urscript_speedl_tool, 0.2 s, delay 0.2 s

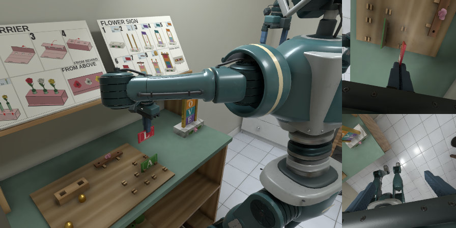R 447 174 980, 0 100 0, 89 0 45, 110. L -97 487 782, 0 100 0, -74 0 67, 3. Base. Camera 639, 0 47 88, 100 -1 0

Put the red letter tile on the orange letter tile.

speedl(in_tool([0.000, 0.000, 0.000, 0.00, 0.00, 0.00]), a=5) # right
rq_move(0) # right
speedl(in_tool([-0.187, 0.002, -0.149, 0.00, 0.00, 0.00]), a=5) # left
rq_move(255) # left
set_base([0.000, 0.000, 0.00])
